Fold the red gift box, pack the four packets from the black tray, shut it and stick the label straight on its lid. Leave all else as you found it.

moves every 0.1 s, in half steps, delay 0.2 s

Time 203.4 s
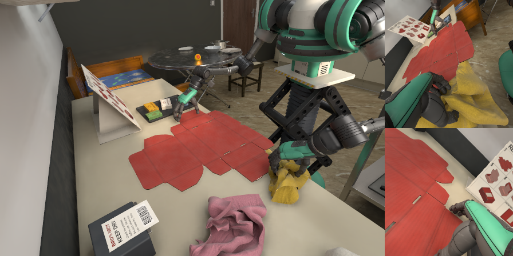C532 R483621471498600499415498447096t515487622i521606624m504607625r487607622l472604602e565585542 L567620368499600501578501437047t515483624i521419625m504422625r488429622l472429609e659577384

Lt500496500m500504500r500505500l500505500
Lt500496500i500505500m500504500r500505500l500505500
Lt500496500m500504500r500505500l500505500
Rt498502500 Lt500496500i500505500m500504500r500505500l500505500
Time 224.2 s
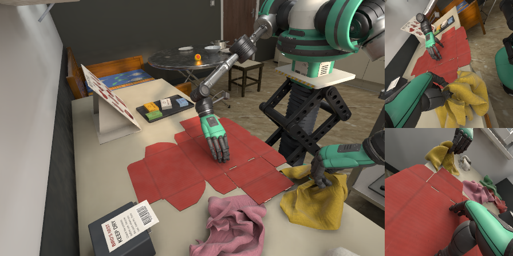C532 R513621400500600497539497408096t515488623i521606624m503610624r487607622l472604602e550550484 L580605342500600500578500437000t520438619i520425627m504459621r488448622l472445609e658570376

L506504492
Rm500486503 L508504493
Rm500485503 L508502493
Rm500484503 L505502494
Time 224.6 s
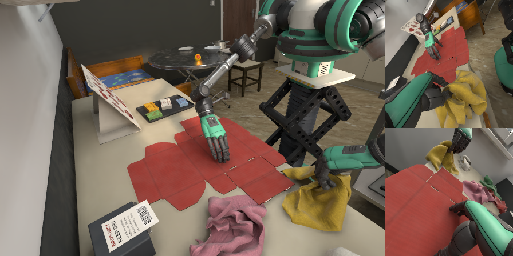C532 R513621400500600497539497408096t515488623i521606624m503610624r487607622l472604602e551549483 L582605341500600500578500437000t520438619i520425627m504459621r488448622l472446609e659570376

hold
Rm500483503
Rm500482503
hold
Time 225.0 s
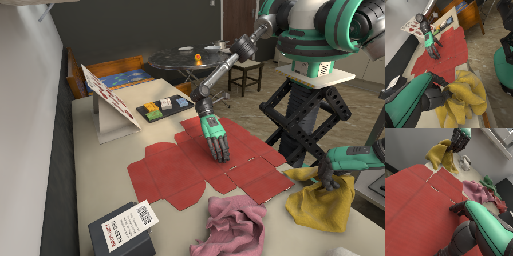C532 R513621400500600497539497408096t515488623i521606624m504610624r487607622l472604602e551549483 L584605340500600500578500437000t520438619i520425627m504459621r488448622l472446609e660570376

Rm500481503
hold
Rm500480504 L494504495
Rm500479504
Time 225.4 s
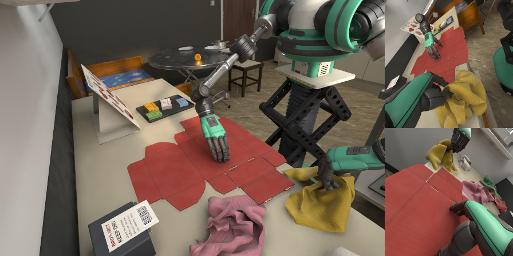C532 R513621400500600497539497408096t515488623i521606624m504610624r487607622l472604602e551549483 L584605340500600500578500437000t520438619i520425627m504459621r488448622l472446609e660570376

L493504496
Rm500478503
L496502498
Rm500477503
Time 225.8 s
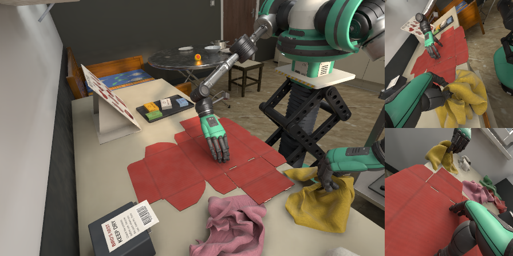C532 R513621400500600497539497408096t515488623i521606624m504609625r487607622l472604602e551549483 L583605340500600500577500437000t520438619i520425627m504459621r488448622l472446609e659570376

hold
Rm500476503
hold
Rm500475503
